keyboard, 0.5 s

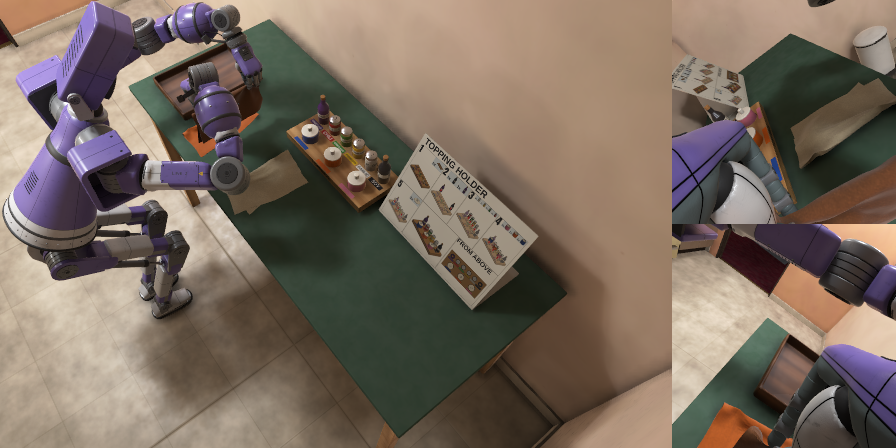R -452 1180 1158, 0 100 1, -61 -1 79, 0, tips 15 27 124, 19 40 122, 6 45 63, -10 44 55. L -292 1190 1253, 1 100 -1, -61 1 79, 1, tips 15 -27 124, 18 -41 122, 6 -45 63, -10 -43 56. Base. Camera 1367, -1 85 52, 100 1 0

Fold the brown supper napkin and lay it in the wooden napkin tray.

R> x1 L> x1 B 3 65 -0.1
